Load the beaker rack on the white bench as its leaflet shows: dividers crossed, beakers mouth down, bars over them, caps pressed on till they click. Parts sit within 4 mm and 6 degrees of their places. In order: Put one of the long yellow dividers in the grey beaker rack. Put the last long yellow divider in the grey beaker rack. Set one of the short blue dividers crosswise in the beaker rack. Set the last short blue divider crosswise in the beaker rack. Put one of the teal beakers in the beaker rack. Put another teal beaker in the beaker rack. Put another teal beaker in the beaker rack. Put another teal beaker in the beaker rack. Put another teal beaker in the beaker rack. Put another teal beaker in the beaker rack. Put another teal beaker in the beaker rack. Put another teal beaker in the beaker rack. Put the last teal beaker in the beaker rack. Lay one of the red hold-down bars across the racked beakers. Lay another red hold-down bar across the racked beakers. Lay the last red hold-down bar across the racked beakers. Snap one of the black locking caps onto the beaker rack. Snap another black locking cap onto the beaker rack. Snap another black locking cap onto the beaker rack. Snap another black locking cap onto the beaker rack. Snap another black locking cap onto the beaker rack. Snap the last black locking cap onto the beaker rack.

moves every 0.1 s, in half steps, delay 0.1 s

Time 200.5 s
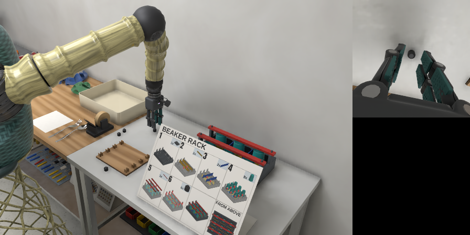C530 R480715611500600499436500423034e481569529

R498514499
R498528499
R500534500
R500528500
R498518499e504516501
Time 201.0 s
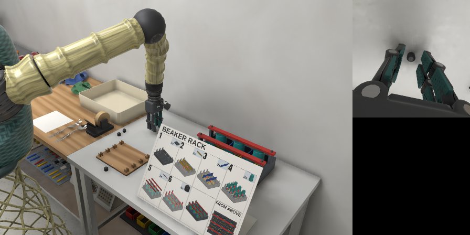C530 R480721611500600499436500423034e481573531

R500510500
hold
hold
R499500502500500500466
hold
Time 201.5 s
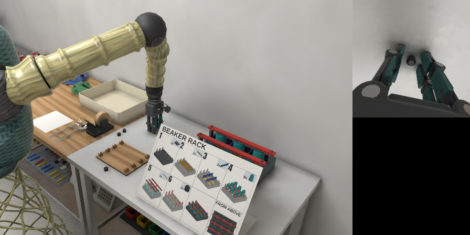C530 R480723611500600499436500423034e482575531

hold
hold
hold
hold
R501478498
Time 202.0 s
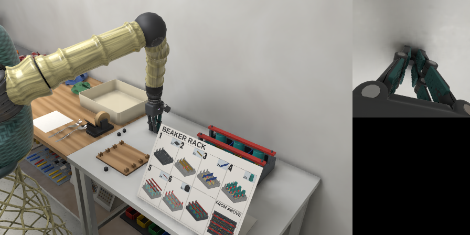C530 R480723611500600499436500423013e482575531

R505458494
R523440480
R540436463
R557438449e523466425
R569448438e526476417
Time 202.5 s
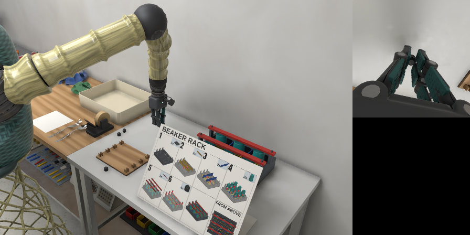C530 R489708604501600500436500423013e484565519

R574456432e525482416
R574460432e521486418
R574464432e518490421
R577466432e515492424
R580470431e513496427
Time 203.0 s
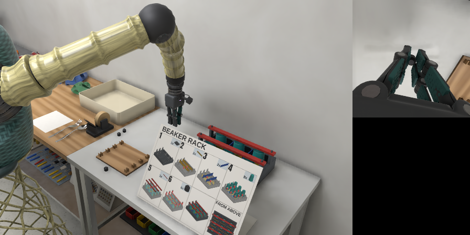C530 R510697585500600500436500423013e490561495

R577474432e512500428
R577474432e510502430
R574474435e508502436
R562480443e506504450
R549486455e504504461
